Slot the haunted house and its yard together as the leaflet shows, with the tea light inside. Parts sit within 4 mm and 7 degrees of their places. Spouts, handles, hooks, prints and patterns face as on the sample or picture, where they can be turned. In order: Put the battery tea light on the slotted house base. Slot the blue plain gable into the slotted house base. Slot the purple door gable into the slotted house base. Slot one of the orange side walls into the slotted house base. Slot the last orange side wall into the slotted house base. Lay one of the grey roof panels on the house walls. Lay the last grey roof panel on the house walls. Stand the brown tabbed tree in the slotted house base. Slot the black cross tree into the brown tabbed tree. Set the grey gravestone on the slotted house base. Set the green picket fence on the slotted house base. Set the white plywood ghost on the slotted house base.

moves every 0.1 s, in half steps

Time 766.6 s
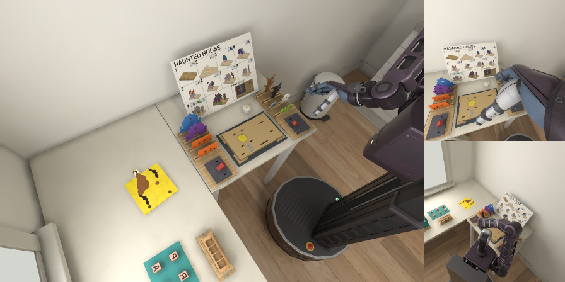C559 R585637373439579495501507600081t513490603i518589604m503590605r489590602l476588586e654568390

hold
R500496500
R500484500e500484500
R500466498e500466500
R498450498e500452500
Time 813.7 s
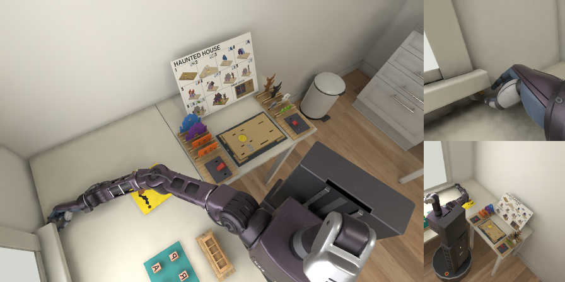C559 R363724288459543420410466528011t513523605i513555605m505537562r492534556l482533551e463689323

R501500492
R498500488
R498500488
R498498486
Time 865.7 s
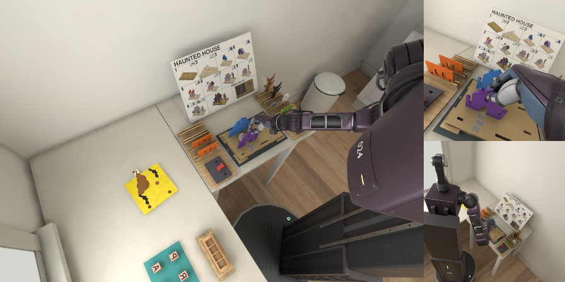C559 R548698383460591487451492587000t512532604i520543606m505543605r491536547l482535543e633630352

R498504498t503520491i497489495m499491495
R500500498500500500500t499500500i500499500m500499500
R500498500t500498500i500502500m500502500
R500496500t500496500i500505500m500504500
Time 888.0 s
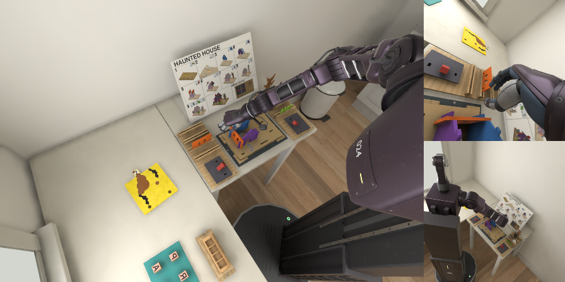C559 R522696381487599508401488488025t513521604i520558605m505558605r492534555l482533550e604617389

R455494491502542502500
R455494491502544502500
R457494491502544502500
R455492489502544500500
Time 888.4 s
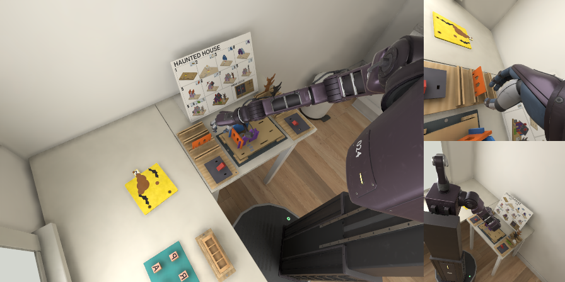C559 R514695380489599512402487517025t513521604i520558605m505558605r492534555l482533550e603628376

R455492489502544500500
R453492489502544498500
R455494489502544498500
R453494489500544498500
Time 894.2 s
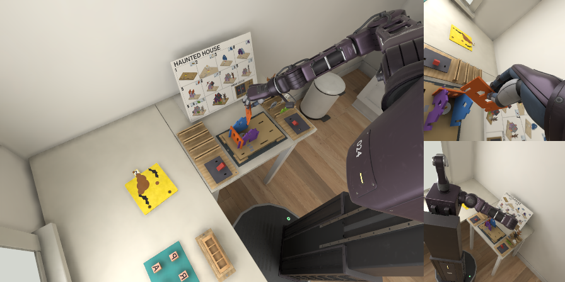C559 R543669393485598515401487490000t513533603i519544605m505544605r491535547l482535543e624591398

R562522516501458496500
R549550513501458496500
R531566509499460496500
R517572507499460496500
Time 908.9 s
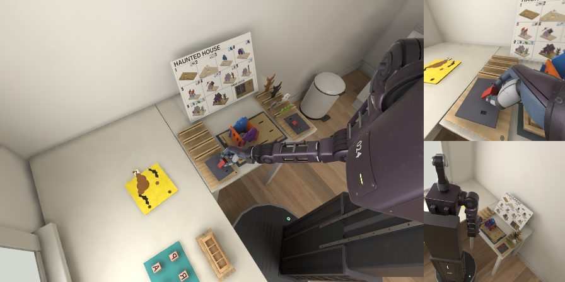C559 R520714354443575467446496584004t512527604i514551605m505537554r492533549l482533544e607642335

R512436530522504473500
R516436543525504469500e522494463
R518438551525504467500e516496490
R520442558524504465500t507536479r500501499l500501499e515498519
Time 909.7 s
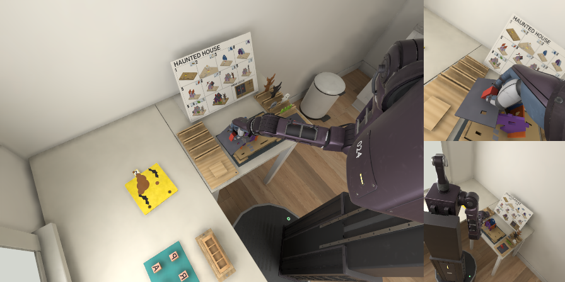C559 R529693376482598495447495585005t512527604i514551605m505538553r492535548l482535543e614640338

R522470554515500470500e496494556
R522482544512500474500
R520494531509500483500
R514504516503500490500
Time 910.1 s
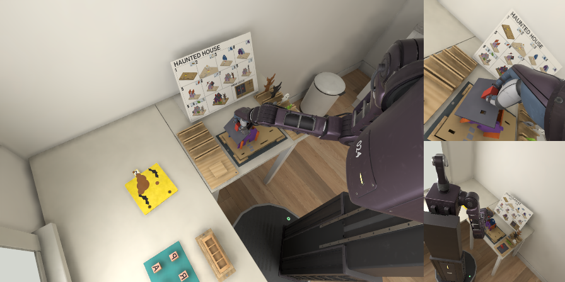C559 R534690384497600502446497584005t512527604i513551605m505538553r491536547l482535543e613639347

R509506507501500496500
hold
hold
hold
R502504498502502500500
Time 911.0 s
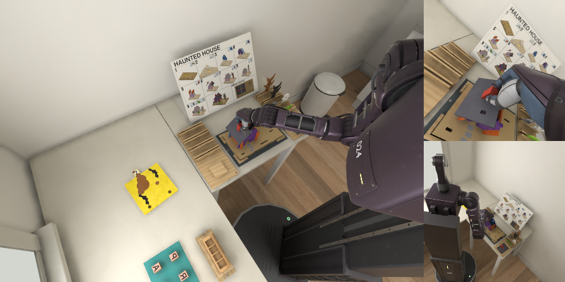C559 R536693385497600502448496585005t512527604i513551605m505538553r491536547l482535543e614639346

R504506501
hold
hold
hold
R500502500
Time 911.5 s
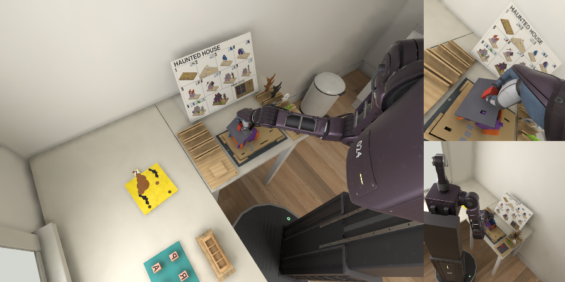C559 R536693385497600502448496585005t512527604i513551605m505538553r491536547l482535543e615639346

R504504501
R506504503
R506504501
R502504500
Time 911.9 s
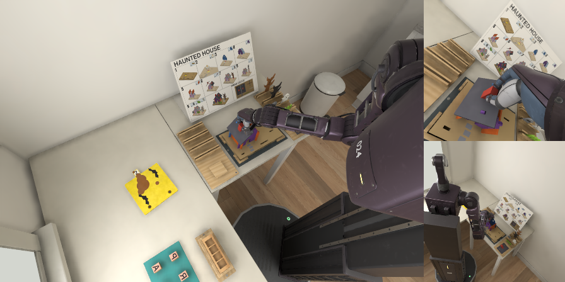C559 R537694386497600502448496585005t512527604i513551605m505538553r491536547l482535543e615639346

hold
hold
Rt505528487i506471485
R500500498t502510497i502489497
Rt500499500i500501500
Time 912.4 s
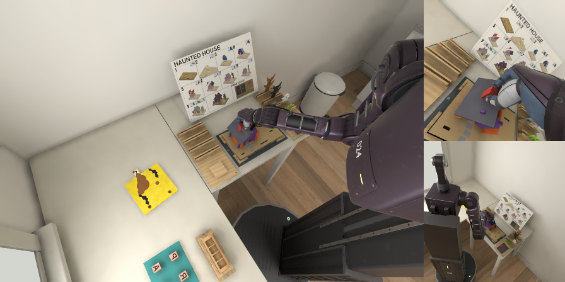C559 R537694386497600502448496585006t513526604i513552606m505538553r491536547l482535543e615639346

Rt500497500i500503500
R498498498t500496500i500505500
R498496498t500486500i500514500m500499504r500500503l500498502
R498488498t500488500m500500505r500499503l500499502
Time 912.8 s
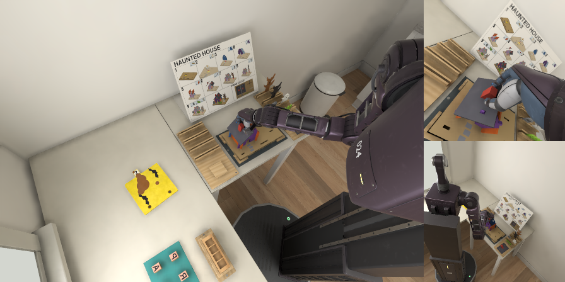C559 R537694386497600502448496585019t513518604i513562606m505537555r491536548l481534544e615639346

R500478498t500492500i499507499m500500505r500498506l500499503
R504462501502500500500t500498500m500500505r500500503
R514450504504500501500i500499500m500499504r500500503l501498503
R545456513512498504500m500499504l501498503
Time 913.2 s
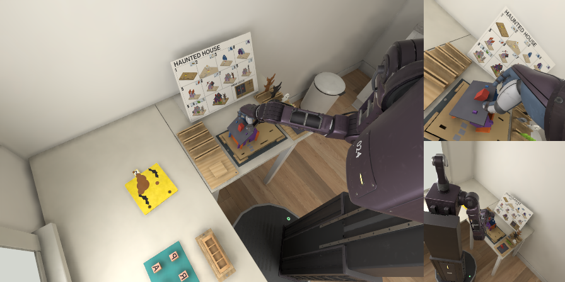C559 R539687387496600504448495585025t513513604i513565605m505537561r491535553l482533547e618638347

R580472522519498505500m500500502r500500502l501499503
R607496530526498504500e596458482
R614514534526500502500r500500501e589458471
R616528536524502500500e574462465
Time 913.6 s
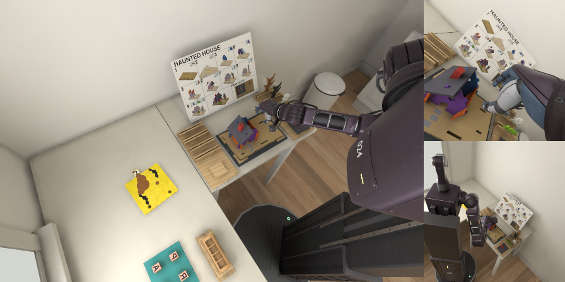C559 R556685392494598518447482583025t513513604i513565605m505537562r491535554l482532549e634631344

R612534535521502497500r500499501
R610538535513504492500
R608542537506506485500
R605546538499508480500
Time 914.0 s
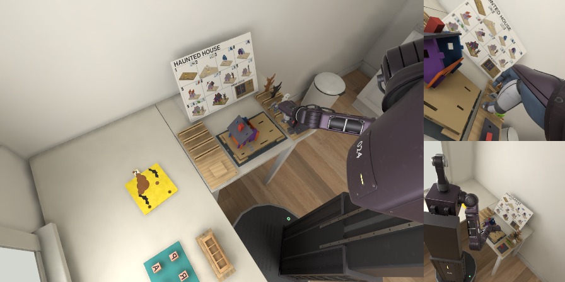C559 R581694401501596527448477582025t513513604i513565605m505537562r491534555l482532550e643626338

R603548540494508475500
R596552537490508472500e515478551
R586556535486508470500e503482561
R565556528486506472500
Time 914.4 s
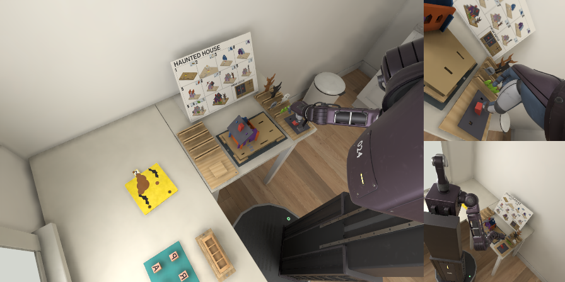C559 R600704408519596520449493586025t513513604i513565605m505537562r491534555l482532550e646622346

R541550520489504480500
R523540510494502487500
R512528504
hold
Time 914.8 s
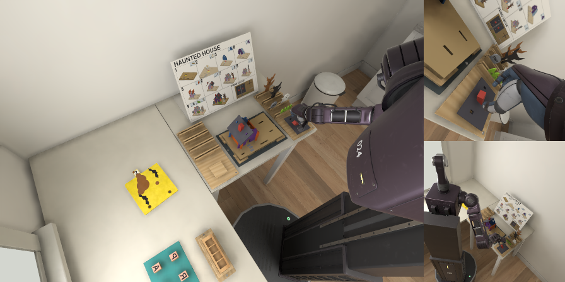C559 R605711410527595515450500587025t513513604i513565605m505537562r491534555l482532550e643623351

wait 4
R496500499
hold
R496500499
hold
hold
hold
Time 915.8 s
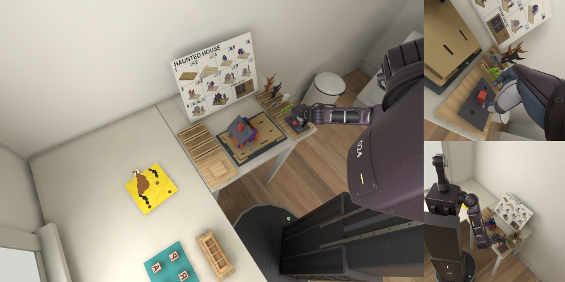C559 R605712410527595515450500587025t513513604i513565605m505537562r491534555l482532550e642624351

R500510500t500505500i500495500
R504524501
R508534503i500495500
R508536503t500504500i500495500
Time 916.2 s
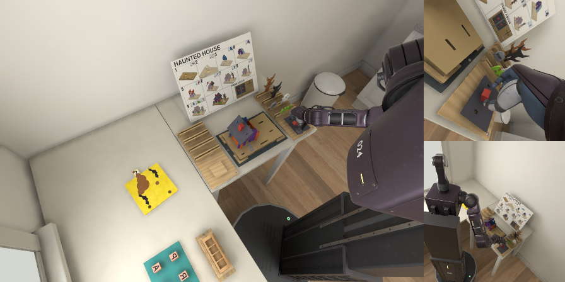C559 R606716411527595515450500587018t513518604i513560605m505537562r491534555l482532550e640626350

R508530503t500504500i500495500
R504522501t500504500i500495500
R502510500t500504500i500495500
Rt500504500i500495500
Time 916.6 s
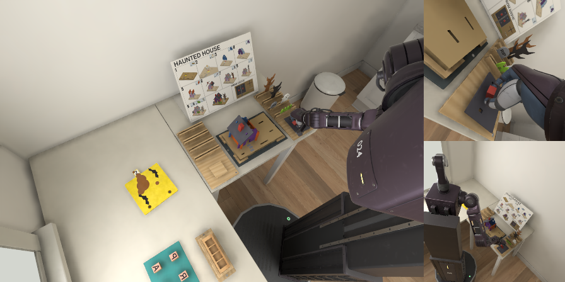C559 R607720411527595515450500587011t513522604i513554606m505537562r491534555l482532550e636628350

Rt500504500i500494500
Rt500504500i500494500
Rt500506499i501493498
Rt502521492i504479490m500500498r500500498l500501499
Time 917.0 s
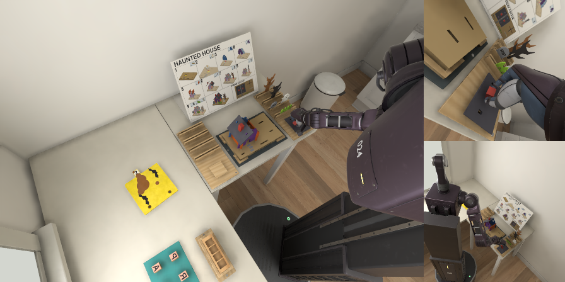C559 R607720411527595515450500587007t513524605i513550606m505537562r491534555l482533550e636628350

Rt504534483i507468480m500500497l500500498
Rt505538479i508465477r500500497
Rt505538479i508465477m500500497l501500498
Rr500500498l501501498
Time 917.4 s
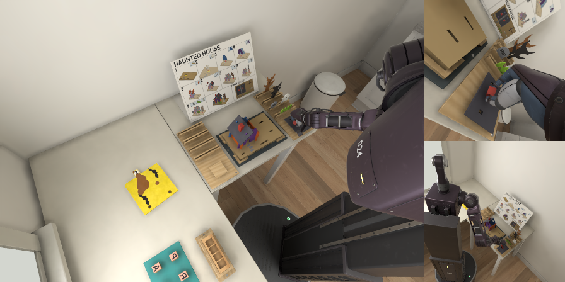C559 R607720411527595515450500587005t512526604i513550605m505537559r491534552l482533547e636628350

Rm500500497r500500498
R498496500r500500498l500500498
R498486500
R494472499499500504500m500500498r500500498l500500498
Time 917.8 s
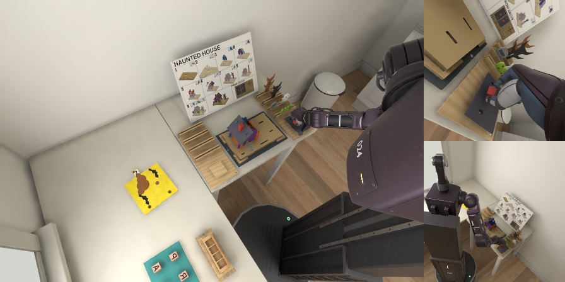C559 R607719411527595515450500587005t512526604i513550605m505537556r492534551l482533545e637628350

R488454496497500508500
R471440492494500515500
R449430486490500523500m500500498r500501498l500501499
R430430483488498528500
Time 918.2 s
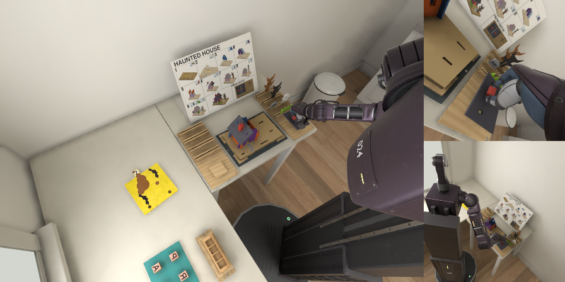C559 R601707410515598511451498587005t512526604i513550605m505537554r492534548l482534544e644621352

R414430481487498532500e521466532
R404436479485498534500
R400442477483498534500
R396448476481498533500
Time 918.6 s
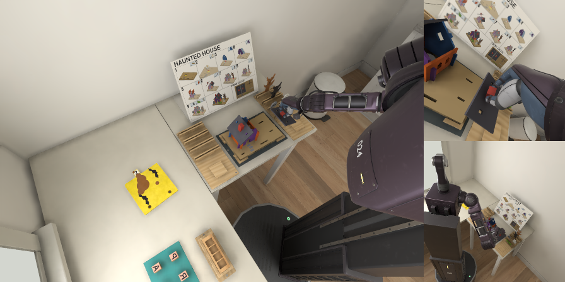C559 R582695405493600501450496587005t512526604i513550605m505537553r492535548l482534543e647616358

R396454476479498533500
R396462476476498535500
R399472474475496535500
R409488472475496531500
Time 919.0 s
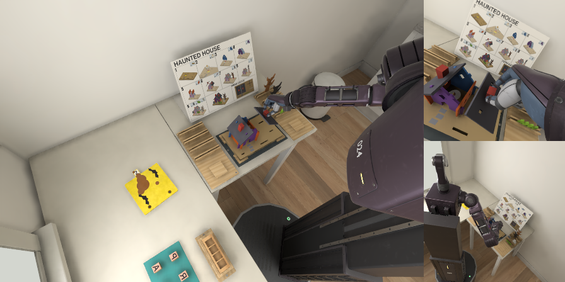C559 R564689401474596487450498586005t512526604i513550605m505537553r492535548l482534543e643617364

R427504475480498523500
R449512478485500516500
R466516483490500511500
R483512489
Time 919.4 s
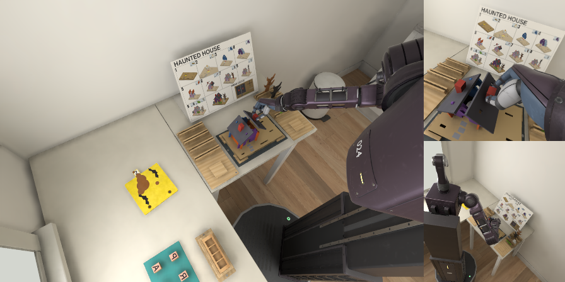C559 R552691396462589476449501586005t512526604i513550605m505537553r492535548l482534543e637620367

R493506495
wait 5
R500500498
hold
hold
R500500500
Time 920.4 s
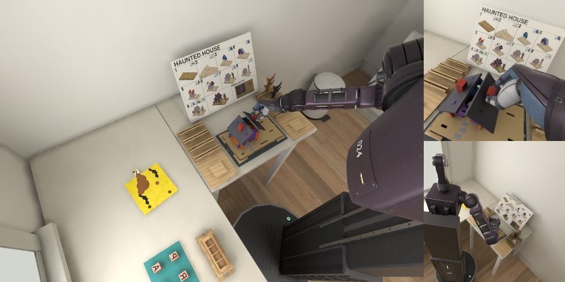C559 R552691396461589476449501586005t512526604i513550605m505537553r492535548l482534543e636621366

Rt507537479m500501499r500501499l500501499
hold
R497502495
R493506493502502500500
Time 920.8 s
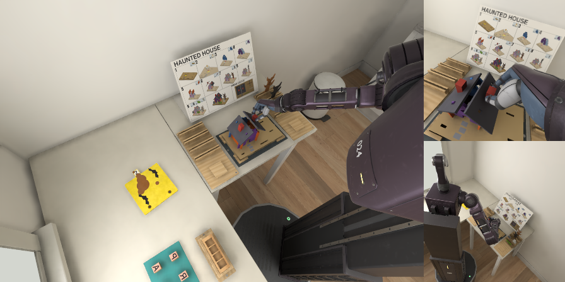C559 R552692396461589476449501586005t513526604i513550605m505538553r492535547l482535542e636621366

R491508493
R493508495
R495506495502500500500
R495506495
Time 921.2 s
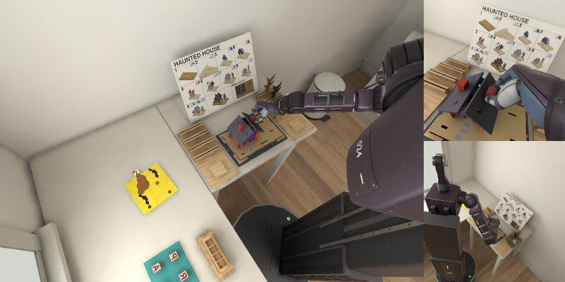C559 R551693395461589477450500586005t514526604i513550605m505538553r492535547l482535542e635623364

hold
hold
R496500497
hold
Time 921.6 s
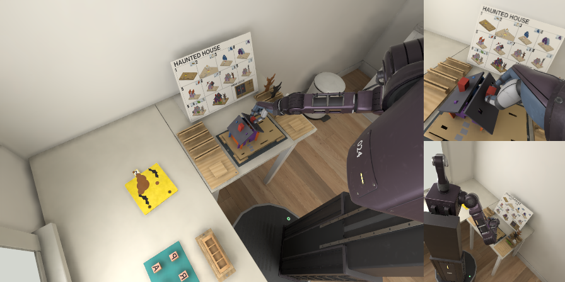C559 R550694395461589478449500586005t514526604i513550605m505538553r492535547l482535542e635623364

hold
R495502495500498502500
R493506495499494504500
R491508495499492504500
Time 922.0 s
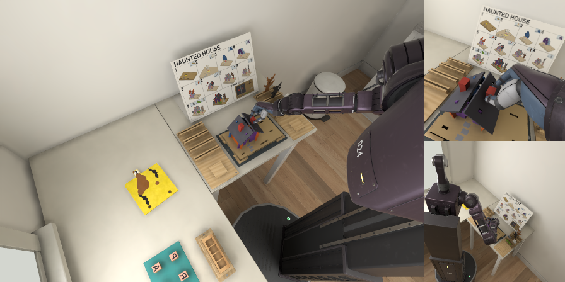C559 R550694394460589477448499586005t514526604i513550605m505538553r492535547l482535542e635623364

R491508495497494504500
R493504495498496502500
hold
R495504495
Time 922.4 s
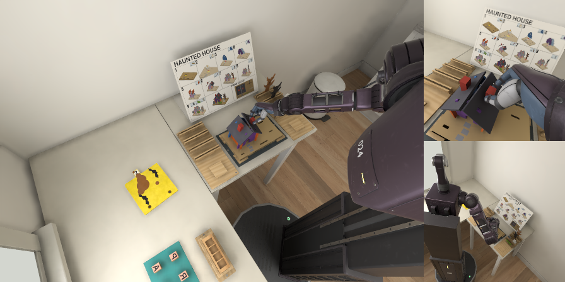C559 R550694394459588475446498584006t514526604i513550605m505538553r492535547l482535542e634623366

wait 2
R496500497t503537479r500501500
R498496498
R498494500
R500494500
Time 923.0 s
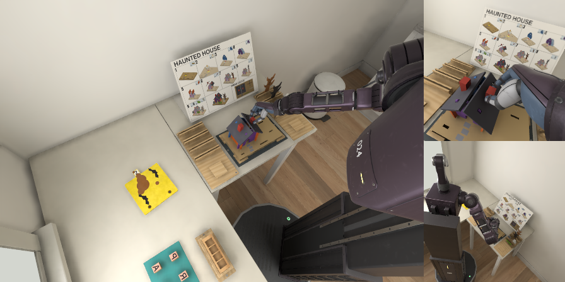C559 R550694394459588475446499584005t513526604i513550605m505538553r492536547l482535542e635622366

hold
R500496498
hold
hold
hold
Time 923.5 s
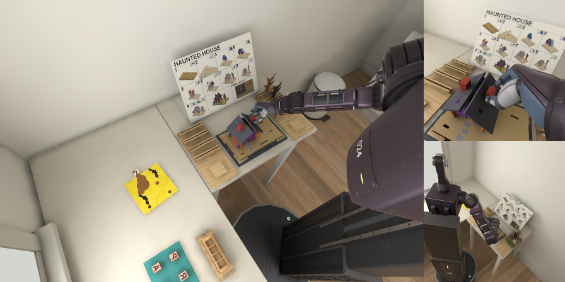C559 R550693394459588475445499584005t513526604i513550605m505538553r492536547l482535542e635622367

R498500500
R498500500500500498500
R498502500
R496502497500500498500
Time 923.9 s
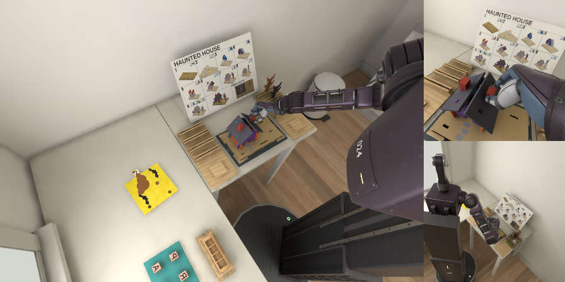C559 R550693395460588475445499584005t513526604i513550605m505538553r492536547l482535542e635622367

R494504497
R495504495
R495504495
R495504495
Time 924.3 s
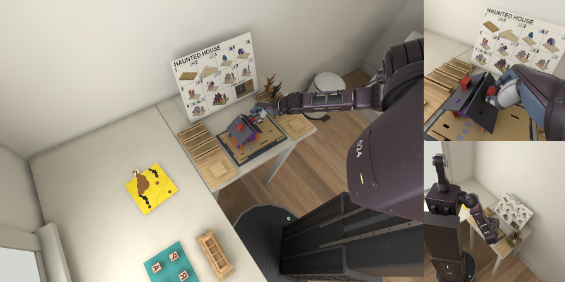C559 R549694394460588475445500584005t513526604i513550605m505538553r492536547l482535542e634622366

R494504497
R494504497
hold
R496502497
hold
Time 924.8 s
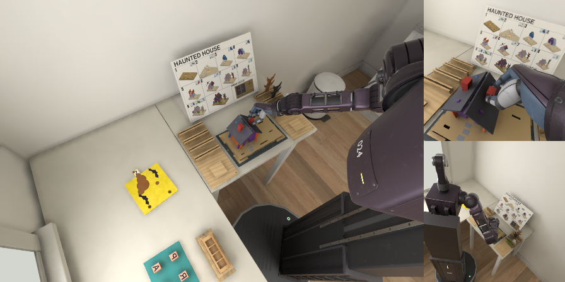C559 R549695394460588475446499584005t513526604i513550605m505538553r492536547l482535542e633623366

hold
Rt502521492i504480491
R498500500t500499500i500499500
Rt500498500i500502500
Rt500496500i500504500
R500500498t500492500i500510500m500500502r500500501l500500501
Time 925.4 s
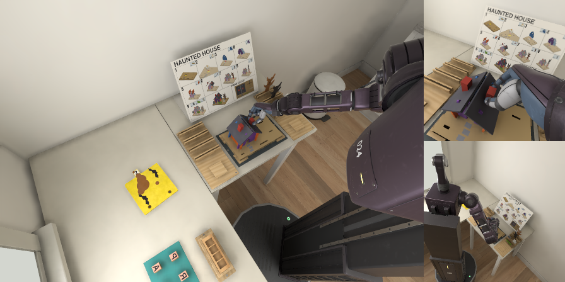C559 R549695394460588475445500584011t512522604i513553605m505538553r492536547l482535542e633623366

R500496500t500487500i500516500m500497504r500497503l501498504
R502490500t500491500i499511500m500500505r500499504l500499503
R506484503t500496500i500505500m500500505r500499503l500498505
R511472506m500500505r500500505l500500503
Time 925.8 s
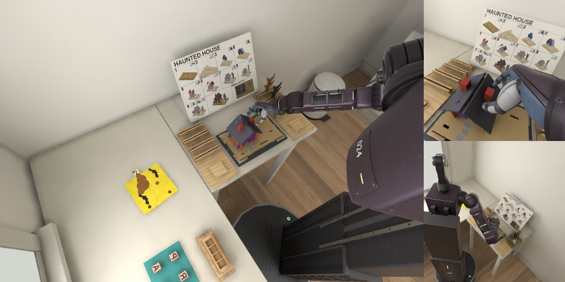C559 R550693395461588475446500584027t512512604i513566606m505537558r492535551l482533547e635622367

R515462508m500500504
R513466508m500500503r500499504l500500501
R509476505r500500502l500500501
R504488503l501499502
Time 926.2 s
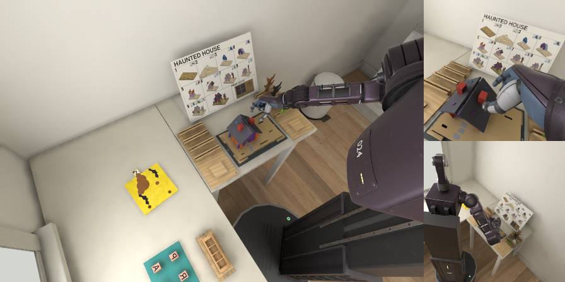C559 R552687396460588475445500584026t512513604i513566606m505537562r492534555l482533549e638617369

hold
hold
hold
B499496498
B496486494
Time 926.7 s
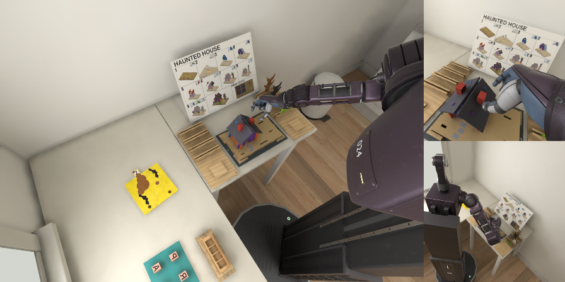C559 R553686397460588475446499584026t512513604i513566606m505537562r492534556l482533550e639617369

B491473489
B487462484
B485457481
B486458482
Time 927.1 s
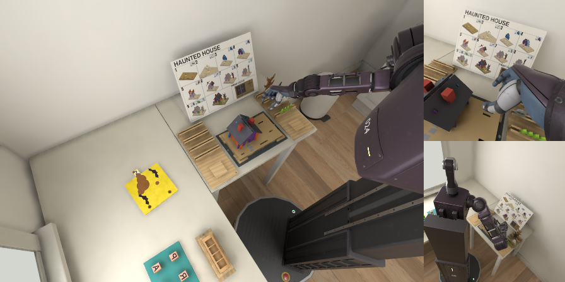C559 R567687414459588477450500586026t512513604i513566606m505537562r492534556l482533550e650617380

B490468486
B494482492
hold
hold
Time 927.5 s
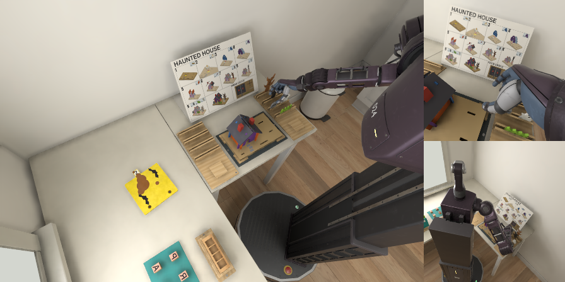C559 R574687420459588478451500587026t512513604i513566606m505537562r492534556l482533550e658617386

hold
hold
hold
hold
